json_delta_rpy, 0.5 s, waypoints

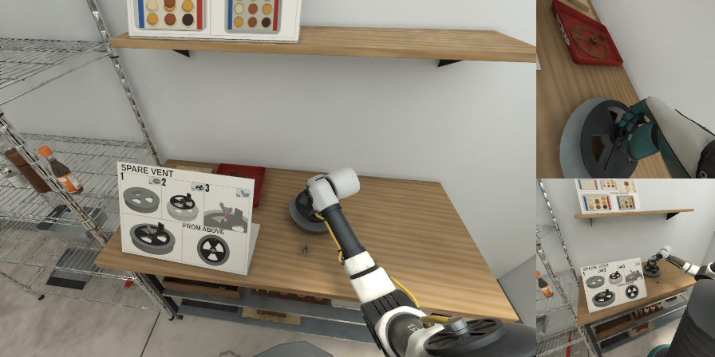R 519 -388 87, 3 -19 -98, 100 2 3, 16, tips 15 31 124, 24 61 125, 7 63 125, -10 43 56, -22 42 51. Base. Camera 69 -35 702, 68 -26 -68, -36 -93 0

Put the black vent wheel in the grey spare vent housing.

{"arm": {"position": {"x": 0.1, "y": 0.4, "z": -9.1}, "rotation": {"roll": 0.0, "pitch": -0.1, "yaw": 0.0}, "grip": 0.02, "thumb": {"thumb_x": 2.0, "thumb_y": 23.1, "thumb_z": -8.1}, "index": {"index_x": -1.9, "index_y": -9.7, "index_z": -3.2}, "middle": {"middle_x": -1.1, "middle_y": -13.8, "middle_z": -6.8}, "ring": {"ring_x": -0.4, "ring_y": -0.5, "ring_z": -0.1}, "little": {"little_x": 0.7, "little_y": -0.8, "little_z": 0.4}}, "base": {"forward": -0.1, "left": 0.0, "turn_left": 0.0}}
